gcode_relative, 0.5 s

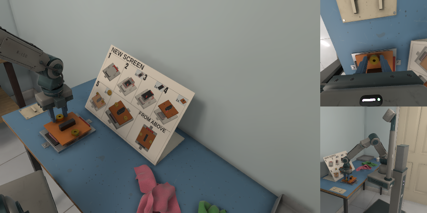R 281 430 53, 0 1 -100, 98 20 1, 36. Camera 171 -240 673, 52 56 -64, 80 -58 15

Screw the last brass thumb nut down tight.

G91 G1 X1.9 Y-1.0 Z0.6 A-0.1 B-0.1 C64.2 S36.8
